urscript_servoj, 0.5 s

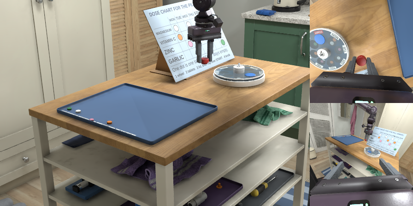R joints -8 48 -5 92 -75 34 165, 357 -198 184, 9 97 -23, 96 -2 28, 110. L joints 56 58 -74 83 -75 -14 136, 457 341 108, -1 0 -100, -44 90 0, 31. Torso joints 893. Base. Camera -1182 374 564, 93 9 -36, 8 -100 -4
servoj([-0.1316, 0.8439, -0.0927, 1.6078, -1.3118, 0.5962, 2.8777]) # right
rq_move(0) # right
servoj([0.9771, 1.0139, -1.2915, 1.4512, -1.3032, -0.2509, 2.3792]) # left
rq_move(183) # left
set_torso([0.893])
set_base([0.000, 0.000, 0.0000])

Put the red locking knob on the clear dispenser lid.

servoj([-0.1373, 0.8433, -0.0877, 1.6158, -1.3097, 0.5936, 2.8814]) # right
servoj([1.0565, 0.6383, -1.2812, 1.1880, -1.3819, -0.3440, 2.9210]) # left
rq_move(197) # left
set_base([0.000, 0.000, -0.0001])
